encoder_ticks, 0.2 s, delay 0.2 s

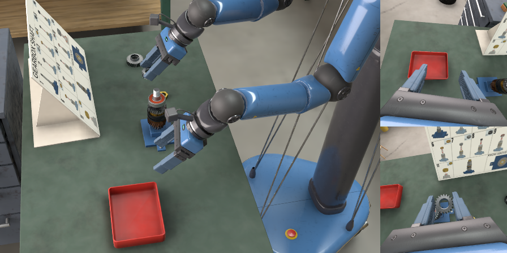R joints -30 12 97 -18 -71 -154, 599 6 204, 67 4 -74, 6 -100 0, 41. L joints 17 8 99 19 -69 152, 614 309 188, 66 -11 -74, -17 -98 0, 74. Torso joints 845. Base. Camera 740 1128 1155, -16 -67 -72, -98 21 3
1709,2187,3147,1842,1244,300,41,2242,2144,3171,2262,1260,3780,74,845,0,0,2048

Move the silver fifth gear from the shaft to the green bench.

1791,2152,3060,1863,1375,282,31,2242,2144,3171,2262,1261,3780,74,845,0,0,2048
